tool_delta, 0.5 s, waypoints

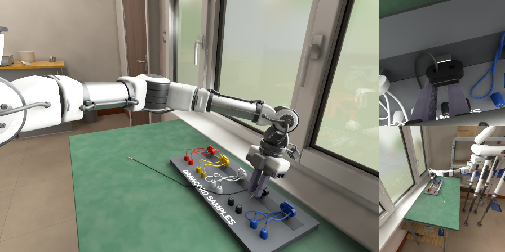R 207 406 524, -23 96 -12, 48 0 -88, 15. Base. Camera 452, 1 37 93, 100 -3 0

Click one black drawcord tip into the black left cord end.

R501500501500501500487 B500500500
